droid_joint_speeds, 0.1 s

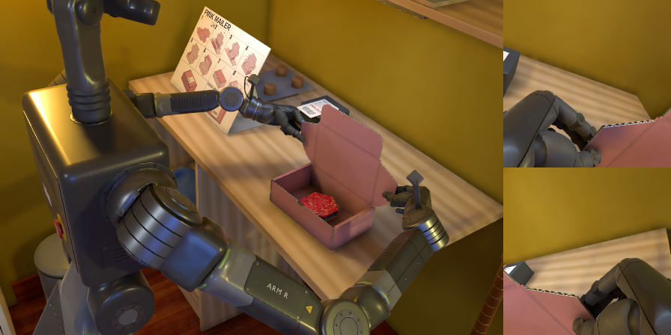R joints 46 32 -38 71 97 -42 21, 619 -124 1037, -2 90 -44, 100 2 0, 1, tips 15 37 125, 21 53 126, 4 53 125, -13 51 121, -28 53 109. L joints 37 47 -39 89 83 -29 45, 586 184 1035, 18 -88 -44, -98 -20 0, 0, tips 15 -38 125, 24 -53 126, 6 -54 126, -10 -40 66, -21 -39 59. Torso joints 393. Base. Camera -185 -773 1797, 44 69 -58, 86 -51 4

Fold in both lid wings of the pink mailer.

[-0.12, 0.24, -0.30, 0.67, -1.53, 0.60, 1.92, 1.00, 0.012, 0.055, -0.025, -0.010, -0.022, -0.014, 0.000, 0.000, 0.000, 0.000, 0.000, 0.000, 0.000, 0.000, 0.000, -0.51, -0.28, 0.55, 0.53, -2.05, -0.41, 1.77, 1.00, 0.002, -0.039, -0.021, 0.000, 0.019, -0.020, -0.009, 0.022, -0.022, 0.000, 0.000, 0.000, 0.010, 0.010, -0.010, 0.000, 0.000, 0.000, 0.00]
